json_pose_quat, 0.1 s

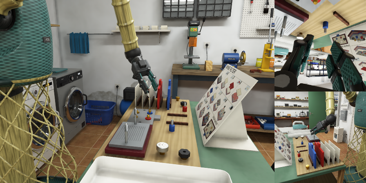R 726 -46 1038, 46 -64 -62, 87 46 17, 38. Base. Camera 793 -949 1266, -14 95 -27, 99 14 0
{"arm": {"position": [0.726, -0.046, 1.038], "rotation": [0.408, 0.495, 0.751, -0.154], "gripper": 0.038}, "base": [0.000, 0.000, 0.000]}

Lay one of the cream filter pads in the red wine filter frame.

{"arm": {"position": [0.697, 0.004, 1.038], "rotation": [0.369, 0.541, 0.741, -0.147], "gripper": 0.034}}
